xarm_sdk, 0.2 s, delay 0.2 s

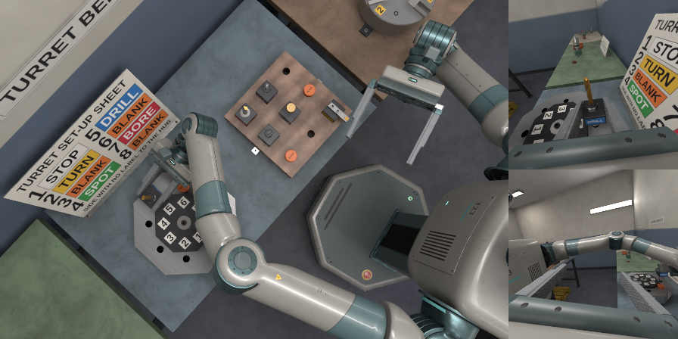R 369 -75 372, -6 100 -7, 95 4 -29, 128. L 786 306 156, 18 84 -51, 98 -20 0, 48. Camera 555 160 1221, 3 -6 -100, -86 -51 1
right.set_servo_cartesian([368.8, -74.7, 372.4, -103.3, -72.4, 16.3])
right.set_gripper_position(850)
left.set_servo_cartesian([786.1, 306.1, 156.3, 179.9, -59.7, 78.4])
left.set_gripper_position(315)

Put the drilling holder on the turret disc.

right.set_servo_cartesian([368.4, -74.7, 372.6, -103.6, -72.4, 16.5])
left.set_servo_cartesian([784.4, 306.9, 140.0, 179.9, -59.9, 78.4])
left.set_gripper_position(248)
